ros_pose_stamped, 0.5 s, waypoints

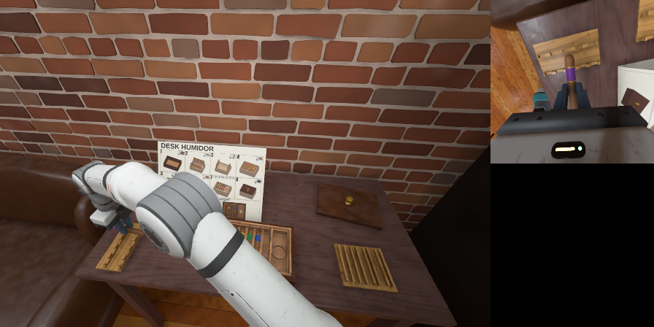R 262 658 121, 0 0 -100, 100 4 0, 16. Base. Camera 5 175 707, 74 22 -64, 29 -96 0
pose: {position: {x: 0.2620, y: 0.6576, z: 0.1208}, orientation: {x: 0.691, y: 0.722, z: 0.000, w: 0.001}}
gripper: {position: 0.0156}
base: {forward: 0.0000, left: 0.0000, turn_left: 0.000}

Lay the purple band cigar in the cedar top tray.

pose: {position: {x: 0.2958, y: 0.4945, z: 0.1185}, orientation: {x: 0.862, y: 0.506, z: -0.003, w: 0.000}}
gripper: {position: 0.0097}
